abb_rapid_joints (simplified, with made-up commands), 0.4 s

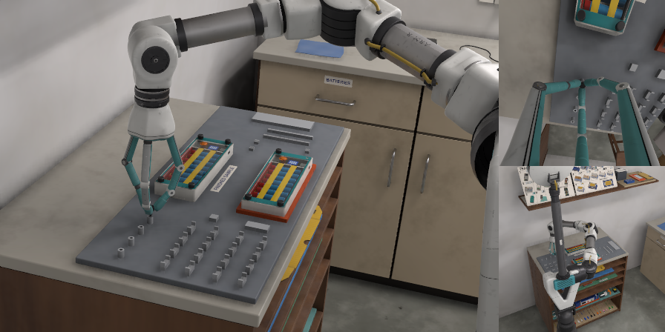R joints 114 32 -118 71 -70 78 48, 660 -166 47, 0 0 -100, -97 26 0, 8, tips 0 -9 198, 9 6 199, -9 5 199. Torso joints 267. Base. Camera 110 1007 757, 27 -86 -43, -94 -33 7
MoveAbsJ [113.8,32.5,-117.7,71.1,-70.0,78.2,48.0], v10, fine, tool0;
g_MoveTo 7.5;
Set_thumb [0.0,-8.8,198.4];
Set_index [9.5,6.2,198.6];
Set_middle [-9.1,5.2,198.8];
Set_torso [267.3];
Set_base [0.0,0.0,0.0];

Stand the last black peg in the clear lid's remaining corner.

MoveAbsJ [120.0,42.7,-119.8,80.0,-70.9,80.7,46.1], v200, fine, tool0;
g_MoveTo 0.0;
Set_thumb [0.0,4.0,194.1];
Set_index [-6.7,-3.7,192.0];
Set_middle [7.3,-4.1,192.1];
Set_torso [266.1];
Set_base [0.1,0.0,0.0];
